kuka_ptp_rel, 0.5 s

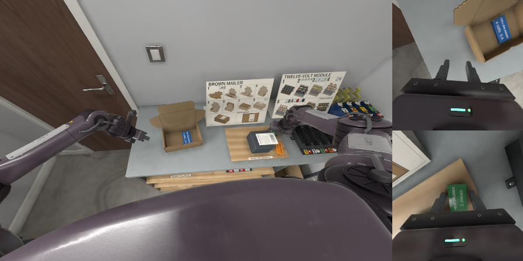R joints 50 61 -90 45 -39 6 112, 455 -613 26, 18 -11 -98, -53 -85 0, 57. L joints 58 52 -78 95 -57 -19 90, 522 192 151, 26 -20 -94, -53 -85 4, 40. Torso joints 883. Base. Head -12 58. Camera 124 -16 779, 51 -11 -85, -21 -98 0

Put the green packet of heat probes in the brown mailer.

R: PTP_REL {A1 -0.30, A2 -0.89, A3 0.00, A4 -1.38, A5 0.12, A6 0.59, A7 -0.26}
R: GRIP(45.5)
L: PTP_REL {A1 0.03, A2 -0.09, A3 0.00, A4 -0.11, A5 -0.04, A6 0.01, A7 0.00}
